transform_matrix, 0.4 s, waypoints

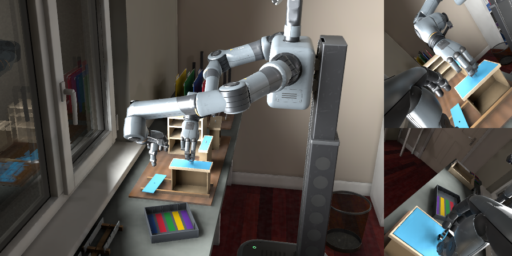R 410 234 166, 2 5 -100, -1 100 5, 24, tips 17 27 124, 25 67 124, 6 68 125, -14 43 56. L 512 359 215, -4 -26 -97, 17 95 -26, 73, tips 16 -2 124, 28 -92 125, 6 -91 125, -13 -40 67. Base. Camera 99 1905 967, 17 -91 -37, -98 -18 1
right matrix: -1.000 -0.006 0.024 0.410 -0.005 0.999 0.046 0.234 -0.024 0.046 -0.999 0.166; gripper: 0.024; thumb: 0.017 0.027 0.124; index: 0.025 0.067 0.124; middle: 0.006 0.068 0.125; ring: -0.014 0.043 0.056
left matrix: -0.985 0.169 -0.042 0.512 0.174 0.950 -0.258 0.359 -0.004 -0.261 -0.965 0.215; gripper: 0.073; thumb: 0.016 -0.002 0.124; index: 0.028 -0.092 0.125; middle: 0.006 -0.091 0.125; ring: -0.013 -0.040 0.067
base: 0.000 0.000 0.000

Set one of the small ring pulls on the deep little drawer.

right matrix: -1.000 -0.005 0.024 0.410 -0.004 0.999 0.045 0.234 -0.024 0.045 -0.999 0.166; gripper: 0.029; thumb: 0.017 0.024 0.124; index: 0.025 0.070 0.124; middle: 0.006 0.071 0.125; ring: -0.013 0.043 0.056
left thumb: 0.017 -0.002 0.124; index: 0.028 -0.091 0.124; middle: 0.006 -0.092 0.125; ring: -0.013 -0.041 0.067
